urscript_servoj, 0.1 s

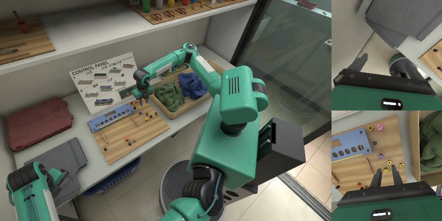R joints 98 41 -92 111 -84 91 104, 532 -155 981, 0 -1 -100, -56 -83 1, 30. L joints 116 64 -112 95 101 -90 29, 584 444 1021, 1 0 -100, 0 -100 0, 110. Torso joints 585. Base. Camera 180 417 1752, 20 -59 -78, -91 -40 6
servoj([1.7052, 0.7116, -1.6131, 1.9371, -1.4624, 1.5824, 1.8133]) # right
rq_move(185) # right
servoj([2.0289, 1.1241, -1.9567, 1.6598, 1.7604, -1.5757, 0.4992]) # left
rq_move(0) # left
set_torso([0.585])
set_base([0.000, 0.000, 0.0000])

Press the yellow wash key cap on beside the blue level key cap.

servoj([1.6774, 0.6541, -1.6440, 2.0020, -1.4947, 1.5293, 1.7879]) # right
